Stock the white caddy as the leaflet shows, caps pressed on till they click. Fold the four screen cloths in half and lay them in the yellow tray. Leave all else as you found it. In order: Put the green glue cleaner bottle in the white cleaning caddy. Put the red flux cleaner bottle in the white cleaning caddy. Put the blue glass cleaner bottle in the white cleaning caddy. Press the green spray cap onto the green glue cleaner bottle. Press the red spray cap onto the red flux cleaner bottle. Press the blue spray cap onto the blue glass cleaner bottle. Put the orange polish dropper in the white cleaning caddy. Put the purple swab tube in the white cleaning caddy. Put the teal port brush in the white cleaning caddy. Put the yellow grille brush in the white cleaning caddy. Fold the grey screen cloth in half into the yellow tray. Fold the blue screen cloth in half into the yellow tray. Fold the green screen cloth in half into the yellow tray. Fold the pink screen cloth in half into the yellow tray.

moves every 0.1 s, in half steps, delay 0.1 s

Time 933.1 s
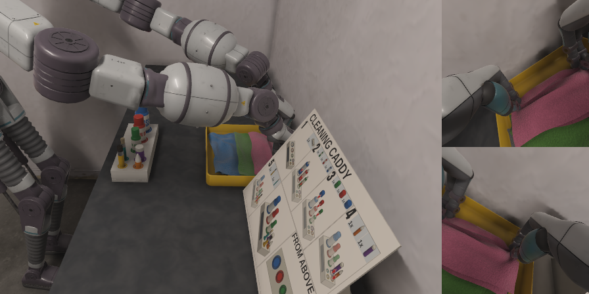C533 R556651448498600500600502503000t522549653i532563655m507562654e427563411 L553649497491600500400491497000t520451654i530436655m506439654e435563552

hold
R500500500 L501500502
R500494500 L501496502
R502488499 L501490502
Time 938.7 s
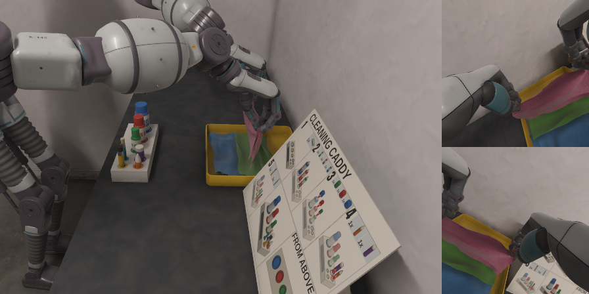C533 R532613447515599500599485503000t522550653i532563655m507562654e405550378 L530611496516599500401516497000t520451654i530437655m506439654e437554597

hold
hold
hold
R496496499499500498500 L496496499
R489494499 L489494499
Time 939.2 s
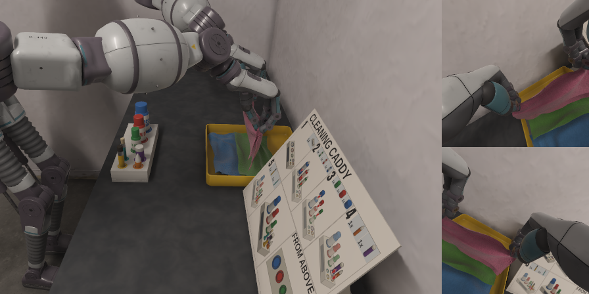C533 R532613447515599500599485503000t521550653i532563655m507562654e405550378 L530611496516599500401516497000t520451654i530437655m506439654e437554597

R483492500499500498500e490490489 L485490501499500498500
R481490500 L481488500
R479488501499500498500 L479488501
R478492499 L477492502502500499500
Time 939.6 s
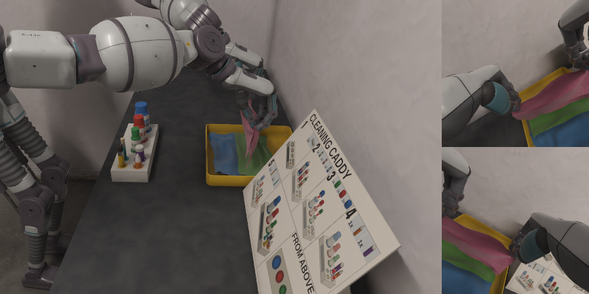C533 R529610447517599500599483503000t521550653i532563655m507562654e403549375 L526609496517599500401517497000t520451654i530437655m506439654e436554599

R478496499501500497500 L479494501
R478496499 L478494499499500498500
R477498500 L476496498499500498500
R478496499 L477496500e499496511
